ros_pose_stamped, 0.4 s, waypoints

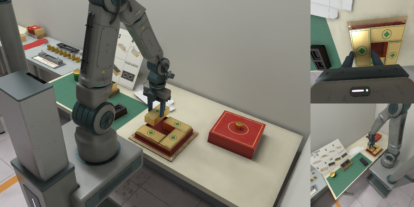R 362 -35 96, 0 0 -100, 3 -100 0, 51. Base. Camera -400 -596 777, 67 49 -56, 61 -79 3
pose: {position: {x: 0.3621, y: -0.0355, z: 0.0965}, orientation: {x: -1.000, y: -0.013, z: 0.002, w: 0.001}}
gripper: {position: 0.0509}
base: {forward: 0.0000, left: 0.0000, turn_left: 0.000}

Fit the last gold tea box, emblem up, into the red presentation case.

pose: {position: {x: 0.3625, y: -0.0364, z: 0.0806}, orientation: {x: -1.000, y: -0.013, z: 0.001, w: 0.001}}
gripper: {position: 0.0468}
base: {forward: 0.0006, left: 0.0000, turn_left: 0.001}
